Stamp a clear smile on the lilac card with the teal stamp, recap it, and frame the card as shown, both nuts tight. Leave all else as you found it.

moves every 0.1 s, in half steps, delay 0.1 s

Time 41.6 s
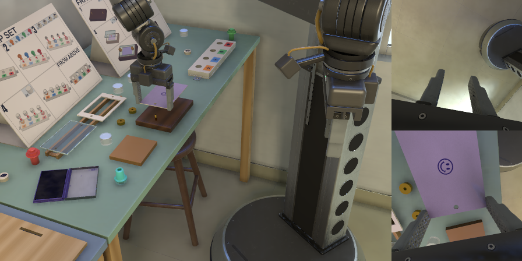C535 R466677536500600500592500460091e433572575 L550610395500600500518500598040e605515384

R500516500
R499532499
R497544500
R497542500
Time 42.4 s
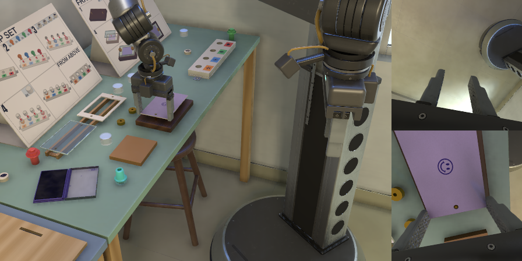C535 R466686536501600500592499460091e435580577 L550610395500600500518500598040e605515384

R501508499
R508506503
R506504503
R497504500500498500500
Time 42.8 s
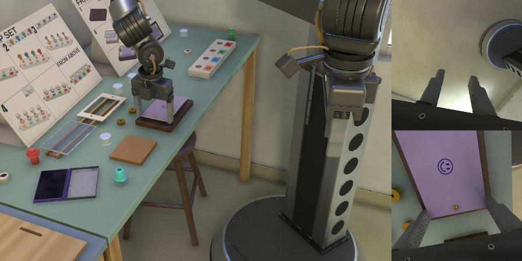C535 R466688536500600500592500460091e436582577 L550610395500600500518500598040e605515384

hold
R497506500
R501510501
R501512501
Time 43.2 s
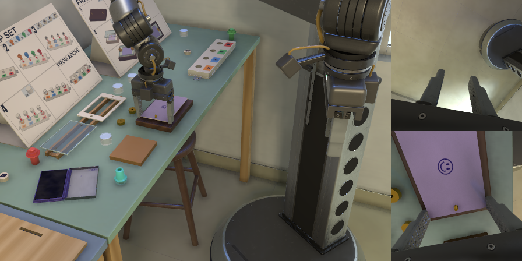C535 R466688536500600500592500461091e436582577 L551610395500600500518500598040e605515384

hold
R500504500
hold
hold
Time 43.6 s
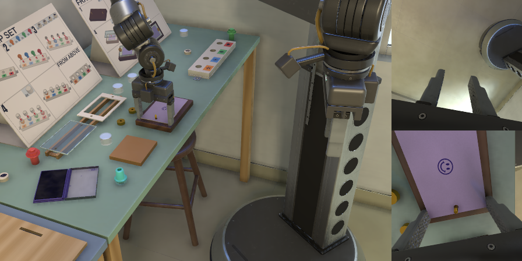C535 R466690536500600500592500461091e436584577 L551610395500600500518500598040e605515384

hold
R500502500500500500517
R500500500
hold
R501498501
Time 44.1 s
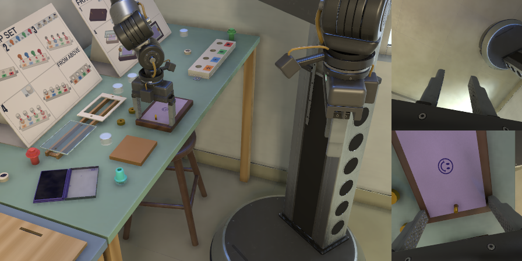C535 R466690536500600500592500461107e436583577 L550610395500600500518500598040e605515384

R501484501
R496468501
R477450505
R454444515
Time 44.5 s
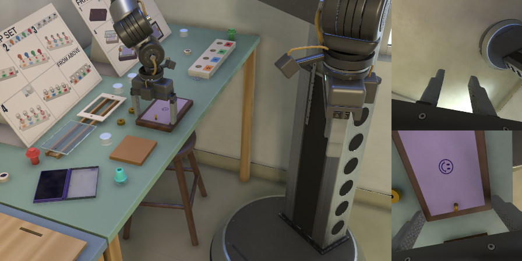C535 R466687536500600500592500461108e436582577 L550610395500600500518500598040e605515384

R425460525
R407482532
R395500534501502499500
R394504533e500480541
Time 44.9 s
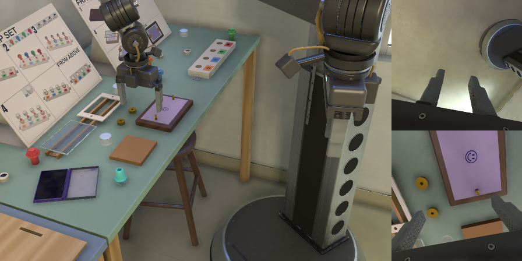C535 R453679541500600500592500461108e434573586 L551610395500600500518500598040e605515384

R394506533500502500500e500480533
R397506533
R403508530
R415512526
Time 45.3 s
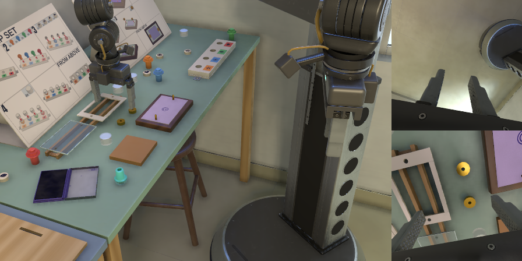C535 R433680547501600500592499460108e434570593 L550610395500600500518500598040e605515384

R440512520
R463510513
R483506505
hold
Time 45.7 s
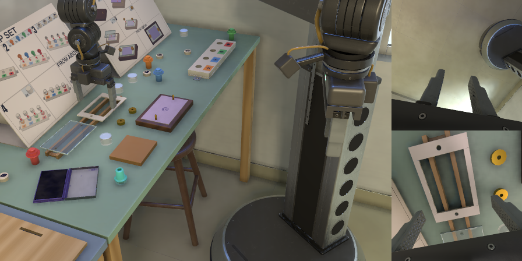C535 R420683551501600500592499460108e434570593 L550610395500600500518500598040e605515384

hold
hold
R499518499
R497534497
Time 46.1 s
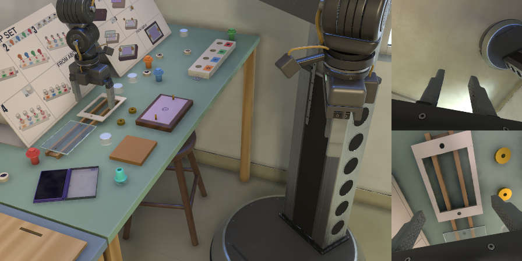C535 R419683551500600500592500460108e434571593 L550610395500600500518500598040e605515384

R499544499
R499536499
R500522500
hold
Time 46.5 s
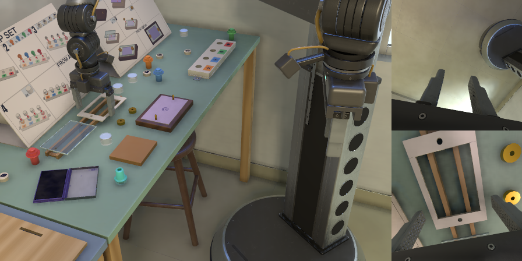C535 R419690551501600500592500460108e434576591 L550610395500600500518500598040e605515384

hold
hold
R500500500500502500460
R500500500500502500460
R500500500500500500460
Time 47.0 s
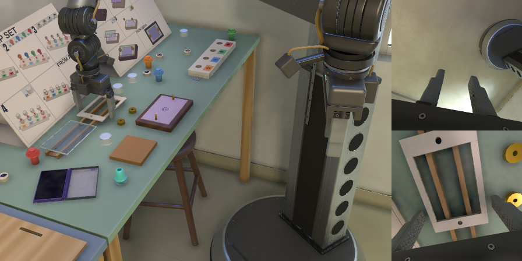C535 R419691551500600500591500460108e435576590 L550610395500600500518500598040e605515384

R500500500500500500460
R500500500500500500490
R500500500500500500490
R500490500500500500490
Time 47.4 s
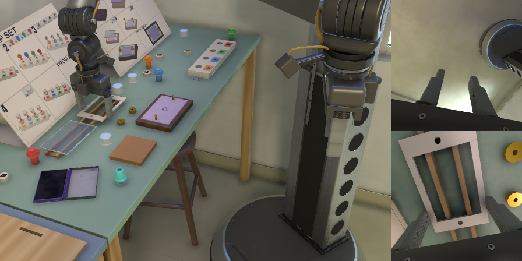C535 R419691551500600500591500459090e435576590 L550610395500600500518500598040e605515384

R500474500
R513456499
R538440494
R570446490500498500500
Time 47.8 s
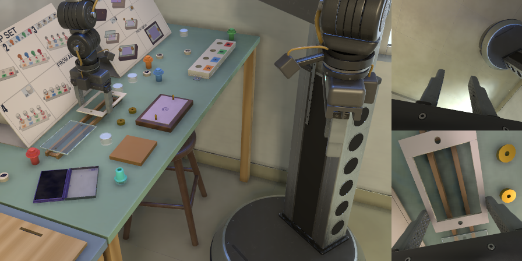C535 R420685551500600500591500459090e434574592 L550610395500600500518500598040e605515384

R595466485e498480513
R611488485e499498496
R617498482
R618500481
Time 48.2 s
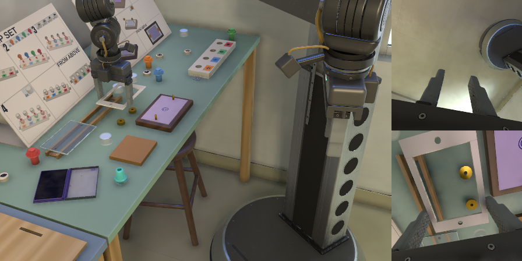C535 R439679548500600500592500460090e434569595 L551610395500600500518500598040e605515384

R617502482
R611502482
R603504484
R577510489
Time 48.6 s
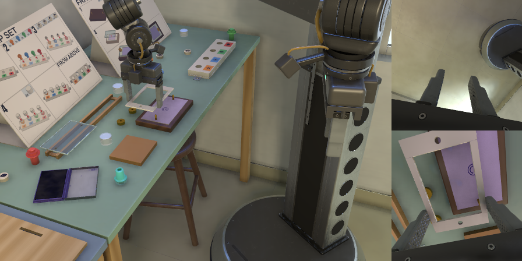C535 R460679544500600500592500460090e434574589 L550610395500600500518500598040e605515384

R546520493
R517520498
hold
R500504500
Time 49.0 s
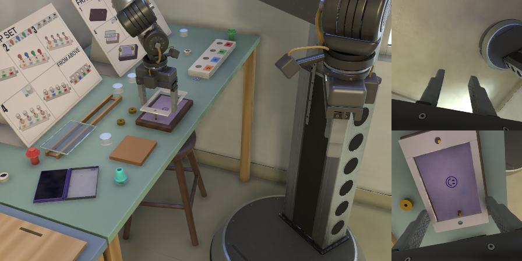C535 R469683543500600500592500460090e435580583 L550610395500600500518500598040e605515384

hold
hold
R500506500500498500500
R499514501e502504496
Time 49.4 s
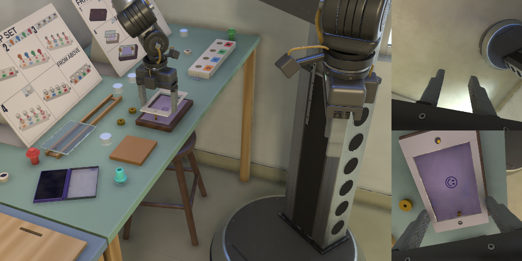C535 R469683543500600500592500460090e435580583 L550610395500600500518500598040e605515384

R499518501
R500514500
R499510499
R494508497
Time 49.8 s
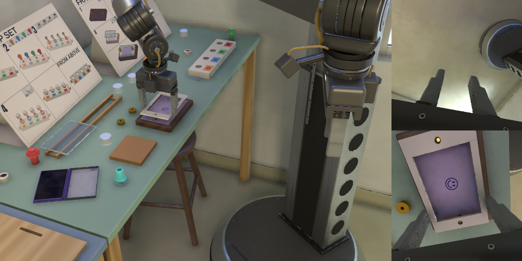C535 R469686543500600500592500461090e435581582 L550610395500600500518500598040e605515384

R500508500
R507506502
R504504502
R496502498
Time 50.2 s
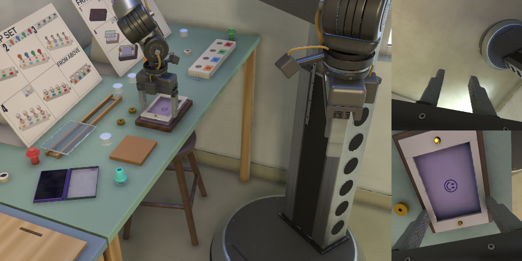C535 R469687543500600500592500461090e436582582 L550610395500600500518500598040e605515384

R496504498
R501504501
R504508502
R501510501
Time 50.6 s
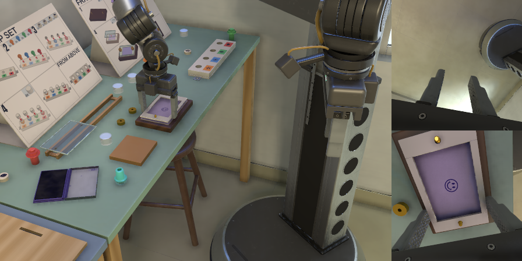C535 R468688543500600500592500461090e436583583 L550610395500600500518500598040e605515384

R500510500
hold
hold
R500500500500500500517
hold
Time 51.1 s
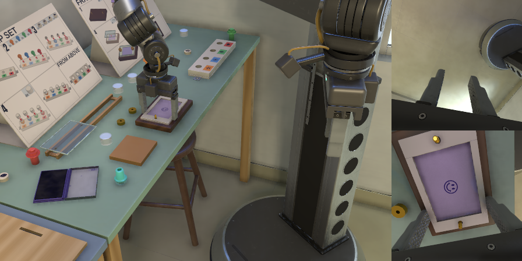C535 R469689543500600500592500461090e436584582 L551610395500600500518500598040e605515384

hold
R501496501
R501482501
R496466498
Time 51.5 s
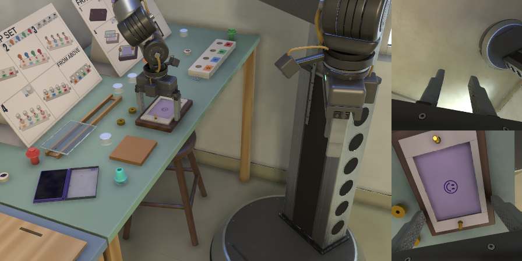C535 R469689543500600500592500461107e436584582 L550610395500600500518500598040e605515384

R475452488
R449448474
R421464461
R404484455e492466483
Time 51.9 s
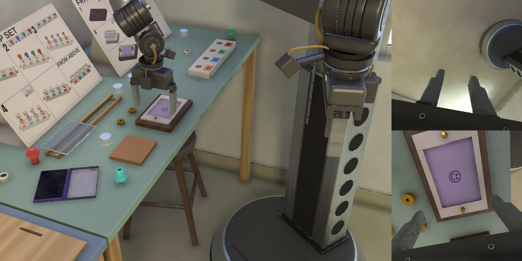C535 R464681541500600500592500461107e434577583 L550610395500600500518500598040e605515384

R399498452e494474476
R397500451
R397502451500502500500
R396502449
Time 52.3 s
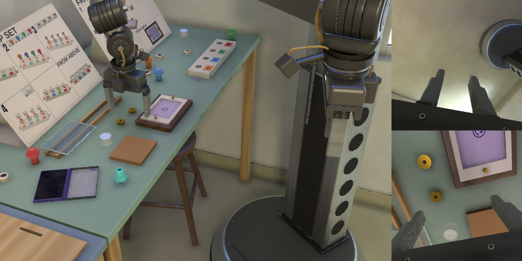C535 R446679532500600500592500461107e433572579 L550610395500600500518500598040e605515384

R396502449
R397502451
R399502452
R399504452
